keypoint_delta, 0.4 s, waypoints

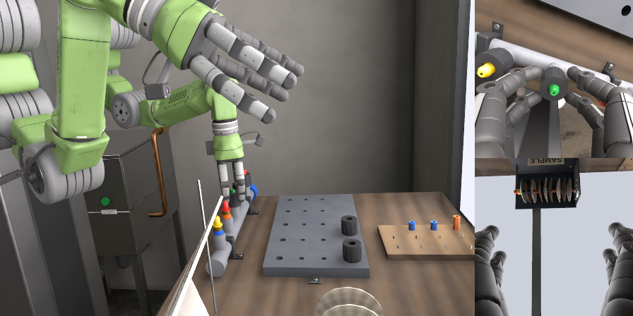R 43 41 433, 80 57 -17, 20 0 98, 126, tips 18 -74 147, 18 74 147, -18 74 147, -18 -74 147. L -45 326 884, 0 100 0, 11 0 -99, 29, tips 18 23 147, 18 -23 147, -18 -23 147, -18 22 147. Base. Camera 409, -3 26 97, 99 10 0

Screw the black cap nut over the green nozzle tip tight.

R500500500i500500500m500500500 L500501500534499528466499474t500500500i500500500m500500500r500500500
